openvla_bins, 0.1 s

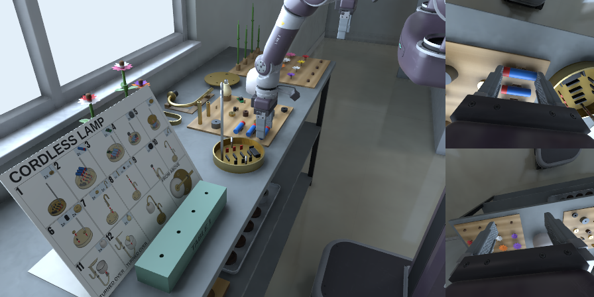R 459 -441 1343, 0 84 55, -42 50 -76, 94. L 138 -64 1175, 1 84 54, -41 49 -77, 64. Base. Camera 1421, 0 -84 -55

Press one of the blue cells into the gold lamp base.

128 128 128 128 128 128 255 128 128 128 128 128 128 162 128 128 128
